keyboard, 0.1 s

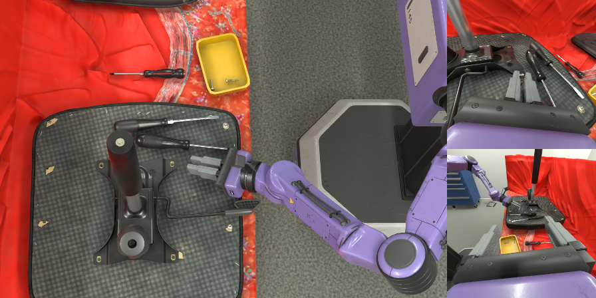R 24 1278 991, -8 26 -96, -98 -20 2, 94. L 10 1489 542, -89 34 29, 35 10 93, 11. Camera 1609, 5 93 36, 100 -5 0

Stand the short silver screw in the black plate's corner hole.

L> a3 f1 w1 x6
